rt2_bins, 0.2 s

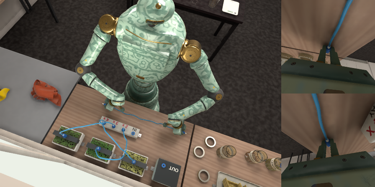R 353 -178 16, 1 -50 -87, 100 1 1, 14. L 348 402 16, 0 51 -86, -100 -1 -1, 14. Base. Camera 747 139 1226, -43 -8 -90, -34 94 7

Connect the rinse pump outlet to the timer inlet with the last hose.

0 128 130 138 130 127 128 255 128 127 138 125 127 130 255 128 128 128
